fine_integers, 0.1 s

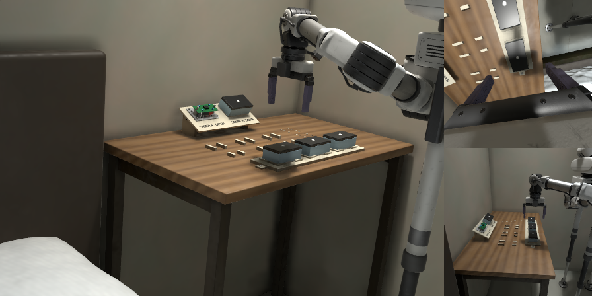R 533 197 172, -1 -1 -100, -100 1 1, 110. Base. Camera -472 1489 480, 67 -70 -27, -70 -71 9
53311,19668,17193,22086,-22208,-29,11000,0,0,0

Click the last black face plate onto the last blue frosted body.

done
